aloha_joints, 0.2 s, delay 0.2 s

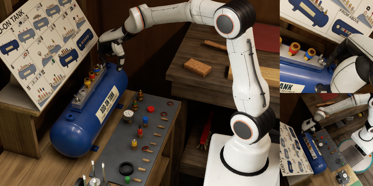R joints 31 15 101 1 31 -22, 638 -299 245, 0 -1 -100, 92 -39 1, 33, tips 21 31 176, 20 108 179, 9 62 106, -14 57 93, -31 55 84. Torso joints 490. Base. Camera 187 1088 1263, 18 -76 -63, -97 -24 1
[0.533, 0.259, 1.765, 0.022, 0.546, -0.392, 0.24, 0.021, 0.031, 0.176, 0.020, 0.108, 0.179, 0.009, 0.062, 0.106, -0.014, 0.057, 0.093, -0.031, 0.055, 0.084, 0.490, 0.000, 0.000, 0.000]

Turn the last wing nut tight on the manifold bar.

[0.495, 0.242, 1.785, -0.002, 0.552, -0.363, 0.21, 0.021, 0.031, 0.177, 0.021, 0.099, 0.177, 0.009, 0.062, 0.105, -0.014, 0.057, 0.093, -0.030, 0.055, 0.084, 0.490, 0.000, 0.000, 0.000]
